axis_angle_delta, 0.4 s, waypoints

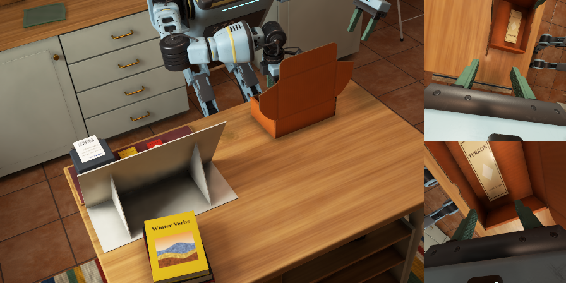R 512 -61 118, 0 0 -100, 98 -19 0, 72. L 592 206 289, 0 -43 -90, -100 -1 0, 61. Base. Camera 1814 -822 1163, -71 28 -64, 43 90 -9

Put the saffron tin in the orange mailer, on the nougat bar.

right position: -1.3 -12.3 0.4; rotation: -0.02 0.01 -1.00 25.1; gripper: 6.9
left position: 0.0 0.0 0.0
base: 0.0 0.0 0.0
